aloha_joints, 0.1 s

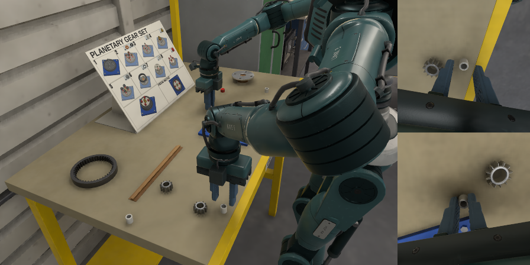R joints 67 23 -91 82 -110 78 -111, 480 -83 18, 1 0 -100, -14 -99 0, 15. L joints 86 91 -124 133 62 -63 -42, 247 355 43, 0 0 -100, -100 0 0, 32. Torso joints 492. Base. Camera 58 828 563, 39 -74 -55, -90 -44 -4
[1.504, 1.594, -2.168, 2.317, 1.085, -1.102, -0.728, 0.29, 1.176, 0.395, -1.581, 1.428, -1.923, 1.361, -1.932, 0.14, 0.492, 0.000, 0.000, 0.000]

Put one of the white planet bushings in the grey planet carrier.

[1.504, 1.594, -2.168, 2.317, 1.085, -1.102, -0.728, 0.29, 1.183, 0.401, -1.578, 1.443, -1.919, 1.370, -1.925, 0.07, 0.492, 0.000, 0.000, 0.000]
